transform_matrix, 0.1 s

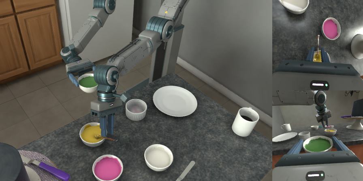R 721 216 84, 17 98 -2, 98 -17 0, 101. L 842 488 75, 31 38 -87, 95 -3 32, 22. Camera 1218 954 815, -55 -50 -67, -71 70 7
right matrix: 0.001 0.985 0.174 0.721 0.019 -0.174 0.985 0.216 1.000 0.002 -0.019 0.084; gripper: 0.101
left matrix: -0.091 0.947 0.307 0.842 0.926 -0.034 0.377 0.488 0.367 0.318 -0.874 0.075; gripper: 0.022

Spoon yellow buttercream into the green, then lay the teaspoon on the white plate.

right matrix: 0.001 0.985 0.174 0.721 0.017 -0.174 0.985 0.216 1.000 0.002 -0.017 0.085; gripper: 0.092
left matrix: -0.091 0.947 0.308 0.842 0.925 -0.034 0.378 0.488 0.368 0.319 -0.873 0.075
